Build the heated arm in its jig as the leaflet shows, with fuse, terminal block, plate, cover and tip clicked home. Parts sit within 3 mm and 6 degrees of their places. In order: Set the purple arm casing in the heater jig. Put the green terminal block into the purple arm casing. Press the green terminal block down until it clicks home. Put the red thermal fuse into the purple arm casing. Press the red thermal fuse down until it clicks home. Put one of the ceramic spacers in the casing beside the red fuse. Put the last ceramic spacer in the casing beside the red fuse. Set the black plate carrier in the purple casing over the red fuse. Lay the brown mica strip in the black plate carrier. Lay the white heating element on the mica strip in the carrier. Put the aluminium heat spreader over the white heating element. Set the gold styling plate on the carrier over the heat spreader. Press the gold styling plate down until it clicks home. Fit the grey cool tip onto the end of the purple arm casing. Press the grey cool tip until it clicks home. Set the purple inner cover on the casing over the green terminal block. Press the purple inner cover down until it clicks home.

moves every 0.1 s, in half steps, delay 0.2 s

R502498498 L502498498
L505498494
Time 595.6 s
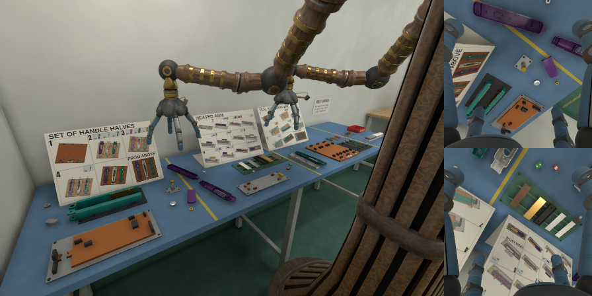C523 R591576532500600500409500459195t500390679i609500679m500609679r391500679e694513511 L451578464500600500591500541196t500610679i610500679m500390679r390500679e555515459

L509498487
L516498477
L523498464
L523498462
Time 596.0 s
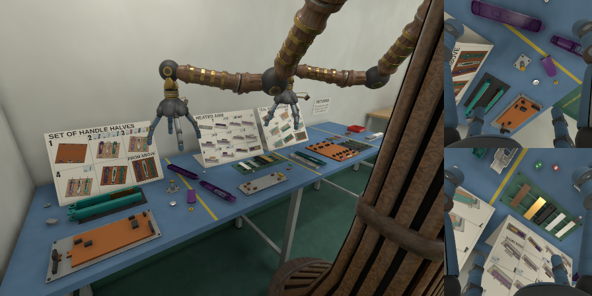C523 R591576532500600500409500459195t500390679i609500679m500609679r391500679e694513512 L453578461500600500591500541196t500610679i610500679m500390679r390500679e557516458

L518498472
L511498485
L505500494
hold
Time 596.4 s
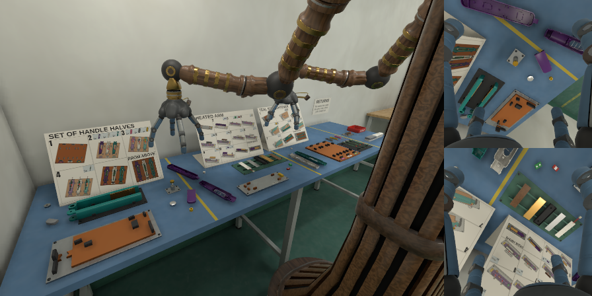C523 R591576532500600500409500459195t500390679i609500679m500609679r391500679e694513512 L456578455500600500591500541196t500610679i610500679m500390679r390500679e560519455

hold
hold
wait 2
L504496496
hold
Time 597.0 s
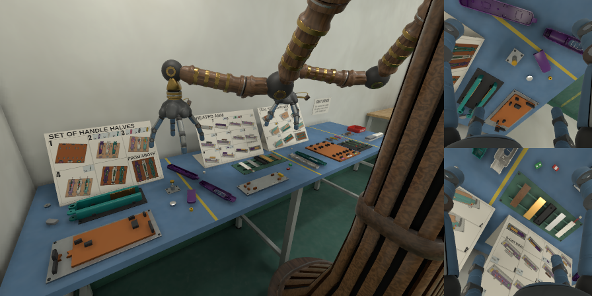C523 R591576532500600500409500459195t500390679i609500679m500609679r391500679e694513512 L456578455500600500591500541196t500610679i610500679m500390679r390500679e560519455

hold
hold
B500503500
B498512500
B497523500
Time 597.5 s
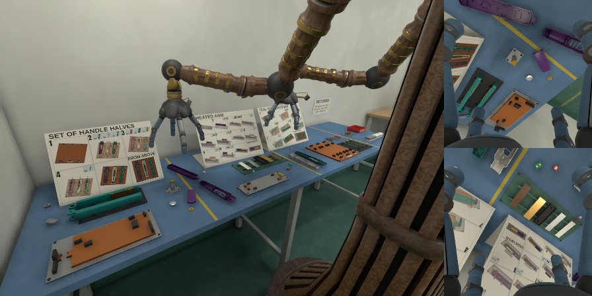C523 R591576532500600500409500459195t500390679i609500679m500609679r391500679e693513511 L456578455500600500591500541196t500610679i610500679m500390679r390500679e560519455

B495534500
B494544501
B493551501
B492555500
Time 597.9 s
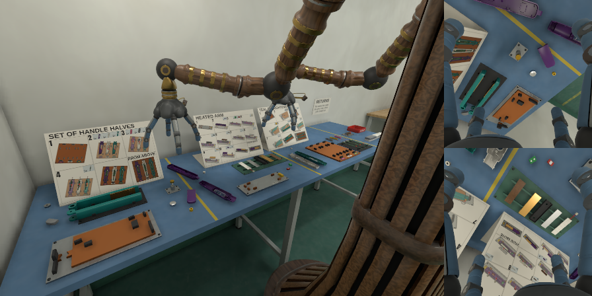C523 R582576526500600500409499459195t500390679i609500679m500609679r391500679e681513504 L448578449500600499591500541196t500610679i610500679m500390679r390500679e547519447

B492557500
B492556500
B493553501
B493548501
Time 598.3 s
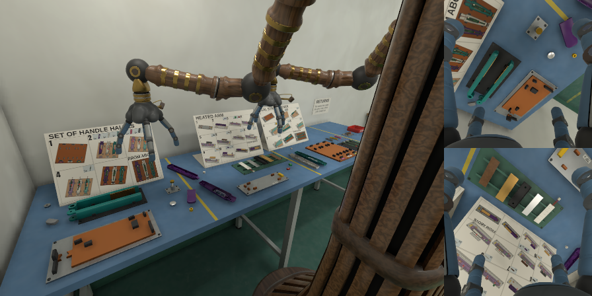C523 R560576512500600500409500459195t500390679i609500679m500609679r391500679e660513491 L425578435500600500591500541196t500610679i610500679m500390679r390500679e526519434

B494541500
B496531500
B498520501
B499509500
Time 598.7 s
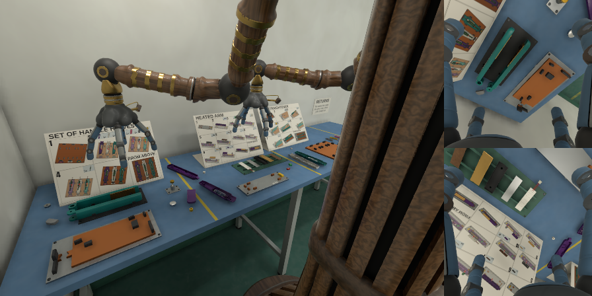C523 R542576501500600500409500459195t500390679i609500679m500609679r391500679e644513481 L408578424501600500591499541196t500610679i610500679m500390679r390500679e511519424

hold
hold
hold
hold
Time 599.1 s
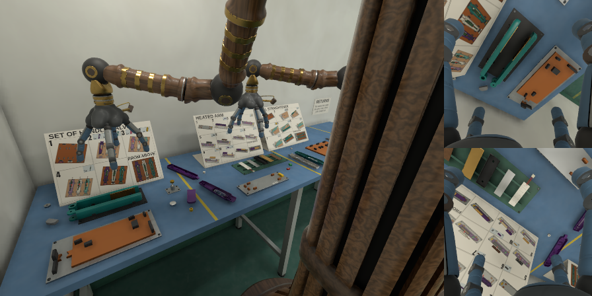C523 R540576500500600500409500459195t500390679i609500679m500609679r391500679e642513480 L406578423500600500591500541196t500610679i610500679m500390679r390500679e509519423

hold
hold
hold
hold
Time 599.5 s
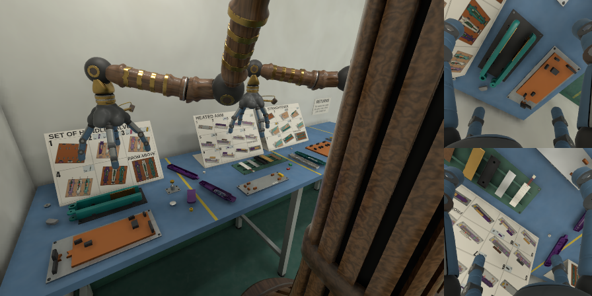C523 R540576500500600500409500459195t500390679i609500679m500609679r391500679e642513480 L405578423500600500591500541196t500610679i610500679m500390679r390500679e509519423

hold
Ri502500499r498500499
Ri510500496r490500496
Ri521500490r479500490
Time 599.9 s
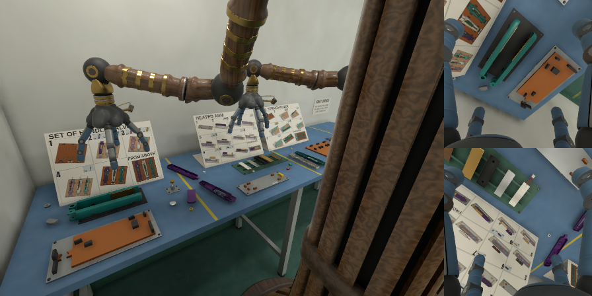C523 R540576500500600500409500459195t500390679i609500679m500609679r391500679e642513480 L405578423500600500591500541196t500610679i610500679m500390679r390500679e509519423

Ri525500487r475500487
Ri521500487r479500487
Ri516500489r484500489
Ri511500491r489500491
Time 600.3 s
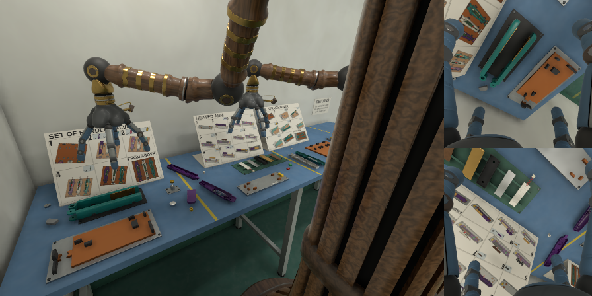C523 R540576500500600500409500459195t500390679i632500668m500609679r368500668e642513480 L405578423500600500591500541196t500610679i610500679m500390679r390500679e509519423

hold
hold
R512498501t500504500m500496500 L508498505500506500500t500496500i495500500m500505500r505500500
R527498506500502500500t500510500m500490500 L517498515500514500500t500490500i490500500m500510500r510500500
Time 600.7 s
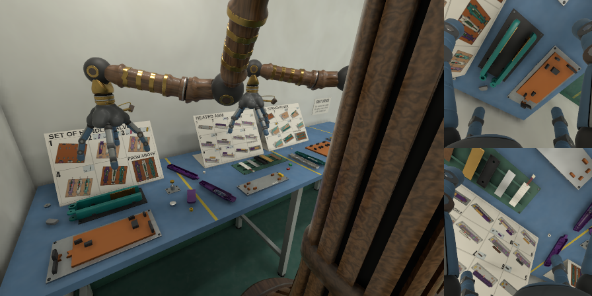C523 R540576500500600500409500459195t500390679i645500658m500609679r355500658e642513480 L405578423500600500591500541196t500610679i610500679m500390679r390500679e509519423

R547498514500504500500t500512500m500489500 L528498524500524500500t500488500i488500500m500512500r512500500
R566498523500504502500t500510500m500489500 L539498535500534500500t500491500i489500500m500511500r511500500
R587498529500506502500t500507500m500489500 L550498548500546500500t500494500i489500500m500511500r511500500
R601500534500506500500t500505500m500489500 L559498559502554500500t500495500i489500500m500511500r511500500
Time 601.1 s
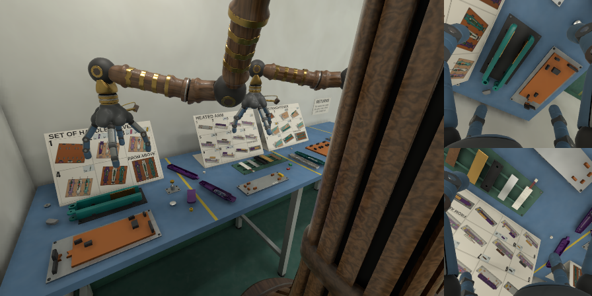C523 R549576503500600500408500461174t500403679i646500657m500597679r354500657e650514477 L410578428500600500597500524174t500597679i596500679m500403679r403500679e514522420

R607500537500508498500t500505500m500489500e577490482 L563498565502558500500t500494500i489500500m500511500r511500500
R605498538500508498500t500506500m500489500e575486482 L563498565500560500500t500493500i489500500m500511500r511500500
R605498536500508498500t500507500m500489500e572486478 L563500565500562500500t500492500i489500500m500511500r511500500
R605498536500508498500t500508500m500489500 L564500567502562498500t500492500i489500500m500512500r512500500
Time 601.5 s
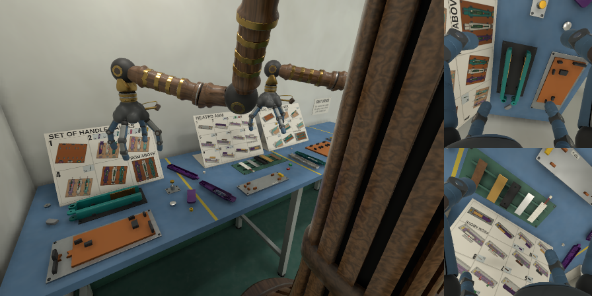C523 R572576511499600500406499466153t500411679i646500657m500583679r354500657e669513471 L424578442499600500598501480153t500590679i583500679m500417679r417500679e523527413

R605500536500506498500t500508500m500489500 L564500567502562498500t500491500i488500500m500512500r512500500e521508488
R605502536500506498500t500508500m500489500 L563500565500562498500t500491500i488500500m500512500r512500500
R603506536500508498500t500508500m500488500 L563500565500560498500t500491500i488500500m500512500r512500500
R595510534500508500500t500508500m500488500 L563504563502560498500t500491500i488500500m500512500r512500500
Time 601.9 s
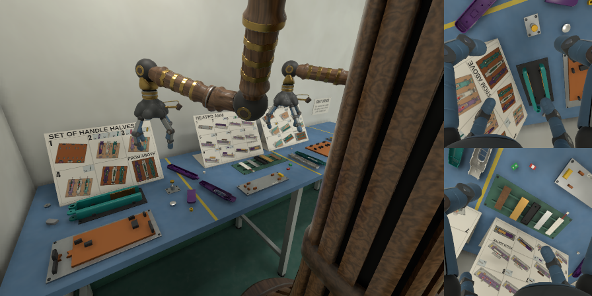C523 R592576518499600500404500471133t500419679i646500657m500572679r354500657e685510464 L436578456499600500581500441131t500580679i571500679m500429679r429500679e528530408

R574520524500506500500t500508500m500488500 L561510565502560498500t500490500i488500500m500512500r512500500
R551526516t500510500m500487500 L559514563502560500500t500488500i488500500m500512500r512500500
R525526508500502498500t500511500m500487500 L553526556502554500500t500488500i494500500m500506500r506500500e508498499
R506522500t500512499m500487495 L544538545502544498500t500488500i494500500m500506500r506500500
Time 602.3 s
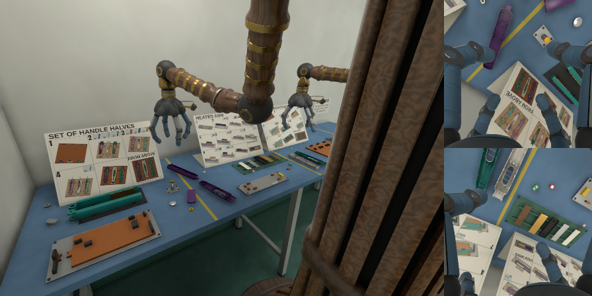C523 R611580525499600500403499475108t500430679i646500657m500557679r354500657e693508458 L451579471500600499545500411105t500568679i557500679m500444679r444500679e530531405

R498512496t500512500m500487490 L527548530502526498500t500487500i496500500m500504500r504500500
R498502496t500512500m500489488 L511552509502512500500t500495499i492500498m500508498r508500498
Rt500512499m500488488 L502540500t500483494i473500490m500527490r527500490
Rt500513493m500489493 L500524496t500498500i498500500m500502500r502500500
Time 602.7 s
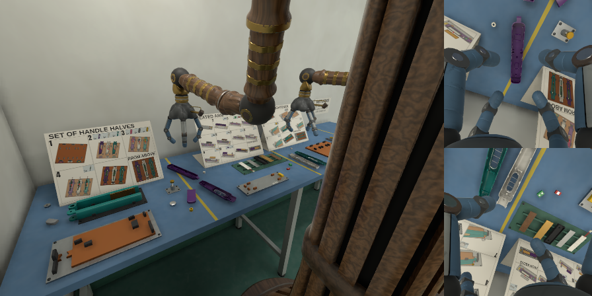C523 R614585526500600500403500476076t500445679i646500657m500540672r354500657e693509458 L459589480500600499519499402081t500552679i549500679m500451679r451500679e530532404

Rt500512489m500489497 L500510496t500488497i488500496m500512496r512500496
Rt500510488m500494499 Lt500505503i514500505m500486505r486500505
Rt500512490m500494499
Rt500510495m500495500
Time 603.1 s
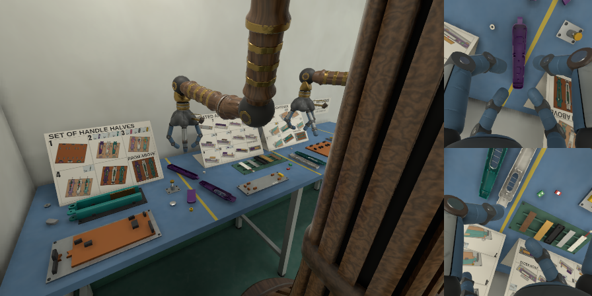C523 R614584526500600500403500476046t500461670i646500657m500527663r354500657e693509457 L460594480500600500518500402057t500541676i535500675m500465675r465500675e530532403

Rt500507498 Lm500495501r495500501
Rt500505500
R498496496t500504500 L498500496
R498496494t500504500 L496500494
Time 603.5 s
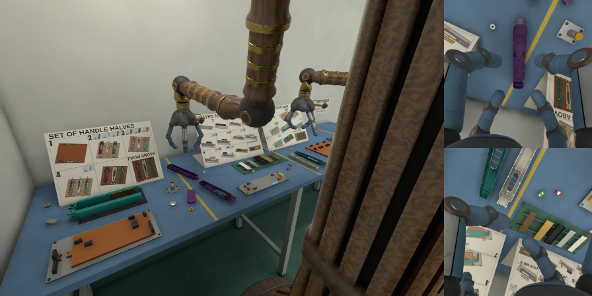C523 R614584526500600500403500476029t500473663i646500657m500522663r354500657e693509458 L459594480500600500518500402076t500548679i547500679m500453679r453500679e530532403

R498496494t500502499m500498499
Rt500504497i496500503m500493496r504500503
Rt500502500i500500501m500500499r500500501
Ri501500499m500502501r499500499
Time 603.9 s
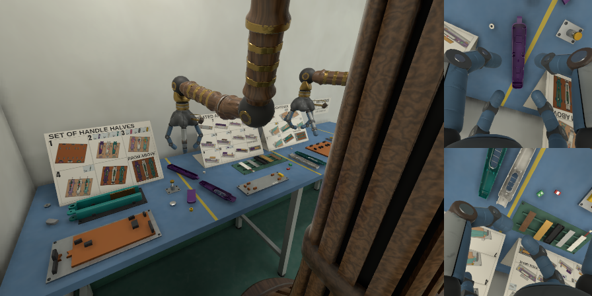C523 R613584526500600500403500476024t500477663i646500657m500520663r354500657e693509457 L459594479500600500518500402076t500548679i548500679m500452679r452500679e530532403

R500500498 L500500498
R498510498e498510506 L500510498e501506512
R498524498e498526506 L498526496e501522512
R500538498e496538504 L500540496e499536508
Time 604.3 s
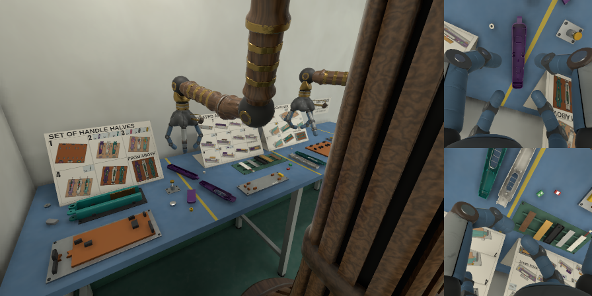C523 R613584526500600500403500476022t500479663i646500658m500521663r354500658e693509458 L459594480500600500518500402076t500548679i548500679m500452679r452500679e530533403

R500548498e496544502 L500550498e496540504
R498548496e496544502 L500548498e496540504
R498542496e496542502 L500544496e498538506
R500536496e498540502 L500538496500500500500e498536506
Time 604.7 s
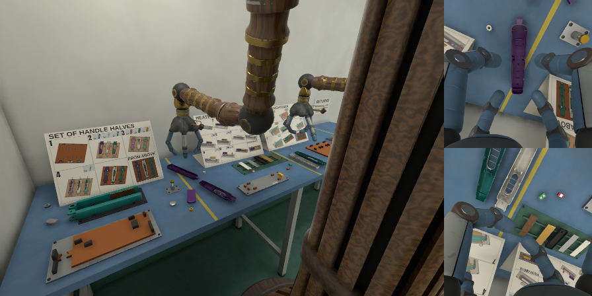C523 R613594526500600500403500476022t500479663i646500657m500521663r354500657e692519458 L459604480500600500518500402076t500548679i548500679m500452679r452500679e530542403

R500536496e498540504 L500536496e498536506
R500538498e496540504 L498538498e498538506
R500538498e496540504 L500538498e498538506
R498532498e498538504 L500534498e498538506
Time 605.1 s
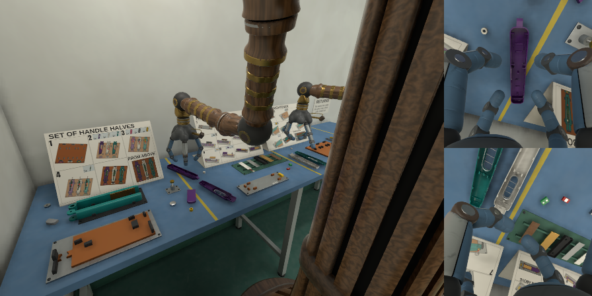C523 R613603525500600500403500476022t500479663i646500657m500521663r354500657e692528457 L459613479500600500518500402076t500548679i548500679m500452679r452500679e530551403

R498520498e500532506 L500522498e501532508
hold
hold
hold
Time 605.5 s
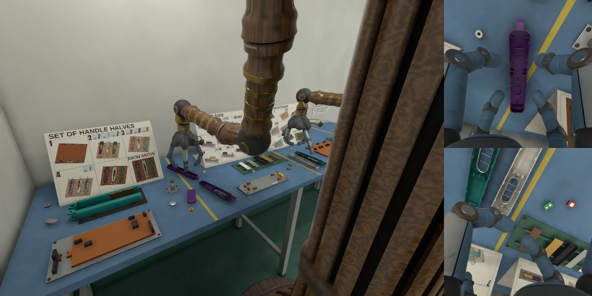C523 R613610526500600500403500476022t500479663i646500657m500521663r354500657e693534458 L459619480500600500518500402076t500548679i548500679m500452679r452500679e530558403

R500500496
hold
L498502496
L498510496
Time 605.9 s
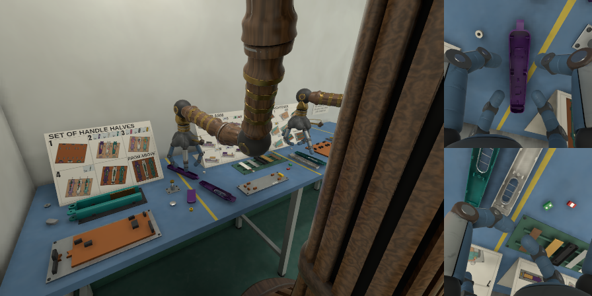C523 R613609526500600500403500476022t500479663i646500657m500521663r354500657e693534458 L459619479500600500518500402076t500548679i548500679m500452679r452500679e530557403

L498522496500502500500
L496534498500504500500
L494540498502504500500
L496534496
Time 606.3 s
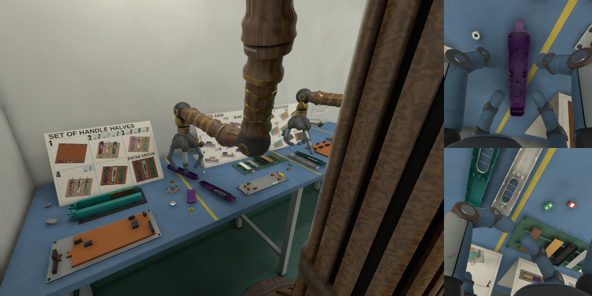C523 R613609526500600500403500476022t500479663i646500657m500521663r354500657e693534458 L458624479500600500517500401076t500548679i548500679m500452679r452500679e529558403

L498524496
L500518498500500500500
L500514498
L502512498
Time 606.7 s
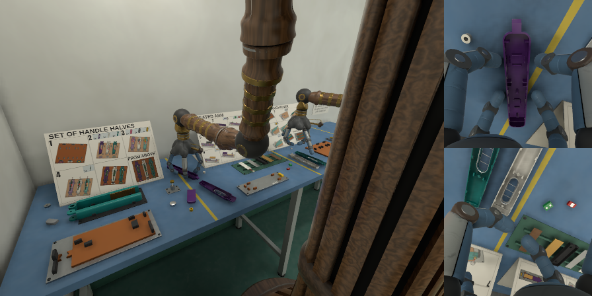C523 R613609526500600500403500476022t500479663i646500657m500521663r354500657e693534458 L458630479500600500516500401076t500548679i548500679m500452679r452500679e528558402

L502514498
L500514498
hold
hold
